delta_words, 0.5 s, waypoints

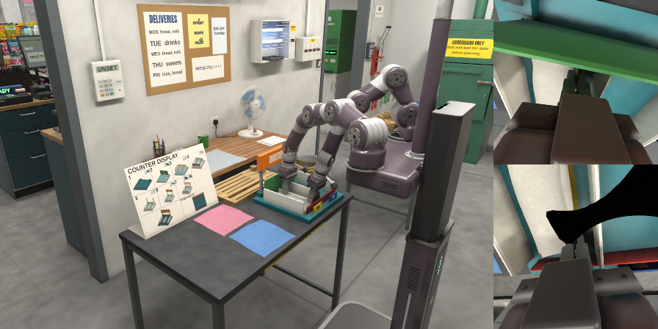R 296 784 1497, -22 97 10, 64 7 76, 7. L 189 783 1589, -5 100 -5, 65 7 76, 8. Base. Camera 832, 0 37 93, 100 1 0

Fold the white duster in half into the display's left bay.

R left 1 open 11 L left 1 open 15 B500500500
